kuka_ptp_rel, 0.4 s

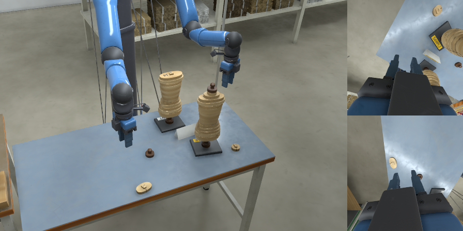R joints 30 33 70 0 -103 67, 553 -487 229, 0 0 -100, -99 12 0, 34. L joints -11 24 86 0 -111 17, 565 118 244, 0 0 -100, 9 -100 0, 34. Torso joints 781. Base. Camera 1408 -1090 1166, -55 56 -62, 69 72 3

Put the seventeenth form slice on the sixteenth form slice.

R: PTP_REL {A1 0.06, A2 0.02, A3 -0.07, A4 0.03, A5 0.04, A6 -0.05}
L: PTP_REL {A1 -0.07, A2 0.00, A3 0.03, A4 -0.03, A5 -0.03, A6 0.06}
SET_base({forward 47.3, left 9.0, turn_left 0.02})
